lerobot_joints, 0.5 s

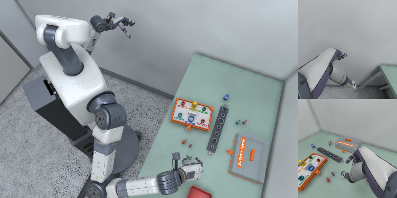R joints -41 24 71 127 76 -70 30, 286 -519 197, 45 45 -77, 70 -71 1, 17, tips 16 24 124, 15 69 125, 6 43 74, -10 40 66, -21 40 59. L joints -1 21 19 139 27 -83 66, 483 306 232, 53 -52 -67, -70 -71 0, 96, tips 15 12 123, 21 -106 124, 4 -106 125, -13 -107 122, -28 -104 102. Torso joints 778. Base. Camera 32 -570 1171, 25 39 -89, 82 -57 -2
{"right_j1.pos": -41.1, "right_j2.pos": 24.0, "right_j3.pos": 70.9, "right_j4.pos": 126.9, "right_j5.pos": 76.0, "right_j6.pos": -70.1, "right_j7.pos": 30.1, "right_grip.pos": 17, "right_thumb_x.pos": 15.5, "right_thumb_y.pos": 24.5, "right_thumb_z.pos": 124.2, "right_index_x.pos": 15.3, "right_index_y.pos": 69.5, "right_index_z.pos": 125.1, "right_middle_x.pos": 6.1, "right_middle_y.pos": 43.1, "right_middle_z.pos": 74.3, "right_ring_x.pos": -9.6, "right_ring_y.pos": 40.3, "right_ring_z.pos": 66.0, "right_little_x.pos": -20.9, "right_little_y.pos": 39.6, "right_little_z.pos": 59.3, "left_j1.pos": -0.8, "left_j2.pos": 21.4, "left_j3.pos": 19.3, "left_j4.pos": 139.2, "left_j5.pos": 27.2, "left_j6.pos": -83.3, "left_j7.pos": 66.4, "left_grip.pos": 100, "left_thumb_x.pos": 14.9, "left_thumb_y.pos": 12.1, "left_thumb_z.pos": 123.0, "left_index_x.pos": 21.1, "left_index_y.pos": -105.7, "left_index_z.pos": 124.2, "left_middle_x.pos": 3.9, "left_middle_y.pos": -106.4, "left_middle_z.pos": 125.2, "left_ring_x.pos": -12.7, "left_ring_y.pos": -106.8, "left_ring_z.pos": 121.9, "left_little_x.pos": -28.1, "left_little_y.pos": -104.5, "left_little_z.pos": 102.2, "t1.pos": 778.3, "forward.pos": 0.0, "left.pos": 0.0, "turn_left.pos": 0.0}

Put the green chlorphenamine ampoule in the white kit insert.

{"right_j1.pos": -38.9, "right_j2.pos": 14.0, "right_j3.pos": 63.2, "right_j4.pos": 124.1, "right_j5.pos": 65.0, "right_j6.pos": -61.6, "right_j7.pos": 27.1, "right_grip.pos": 13, "right_thumb_x.pos": 15.5, "right_thumb_y.pos": 26.5, "right_thumb_z.pos": 124.2, "right_index_x.pos": 15.3, "right_index_y.pos": 67.5, "right_index_z.pos": 125.1, "right_middle_x.pos": 5.9, "right_middle_y.pos": 43.4, "right_middle_z.pos": 74.0, "right_ring_x.pos": -9.6, "right_ring_y.pos": 40.3, "right_ring_z.pos": 66.0, "right_little_x.pos": -21.5, "right_little_y.pos": 39.6, "right_little_z.pos": 58.7, "left_j1.pos": -0.8, "left_j2.pos": 21.4, "left_j3.pos": 19.3, "left_j4.pos": 139.2, "left_j5.pos": 27.2, "left_j6.pos": -83.3, "left_j7.pos": 66.4, "left_grip.pos": 100, "left_thumb_x.pos": 15.0, "left_thumb_y.pos": 11.5, "left_thumb_z.pos": 123.2, "left_index_x.pos": 21.2, "left_index_y.pos": -105.7, "left_index_z.pos": 124.5, "left_middle_x.pos": 3.8, "left_middle_y.pos": -106.6, "left_middle_z.pos": 125.2, "left_ring_x.pos": -12.7, "left_ring_y.pos": -107.0, "left_ring_z.pos": 121.8, "left_little_x.pos": -28.2, "left_little_y.pos": -104.5, "left_little_z.pos": 102.8, "t1.pos": 778.3, "forward.pos": 0.0, "left.pos": 0.0, "turn_left.pos": 0.0}
